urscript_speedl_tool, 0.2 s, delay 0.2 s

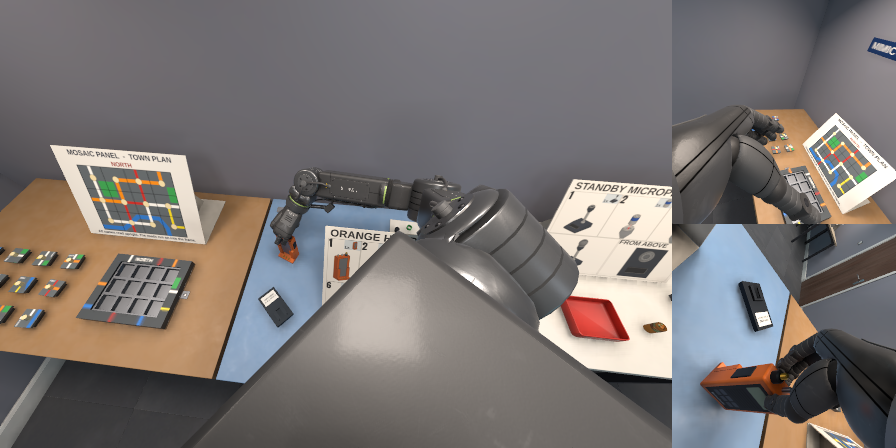R -150 620 356, -31 94 16, -44 1 -90, 16, tips 13 23 104, 20 52 105, 5 51 106, -8 34 48, -18 34 43. L -473 192 -43, 13 60 79, 99 -3 -13, 81, tips 13 10 103, 18 -89 104, 3 -89 105, -11 -90 102, -24 -88 86. Base. Head -45 57. Camera 737, 0 84 54, 100 0 0

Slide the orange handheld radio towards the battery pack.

speedl(in_tool([0.000, 0.000, 0.000, 0.00, 0.00, 0.00]), a=5) # right
rq_move(200) # right
set_thumb([-0.003, -0.076, 0.023]) # right
set_index([0.004, 0.036, 0.012]) # right
set_middle([0.001, 0.044, 0.019]) # right
set_ring([0.000, 0.000, 0.000]) # right
set_little([0.000, 0.000, 0.000]) # right
speedl(in_tool([0.000, 0.000, 0.000, 0.00, 0.00, 0.00]), a=5) # left
rq_move(0) # left
set_thumb([0.000, 0.000, 0.000]) # left
set_index([0.000, 0.000, 0.000]) # left
set_middle([0.000, 0.000, 0.000]) # left
set_ring([0.000, 0.000, 0.000]) # left
set_little([0.000, 0.000, 0.000]) # left
set_base([0.000, 0.000, 0.00])
set_head([0.00, 0.00])
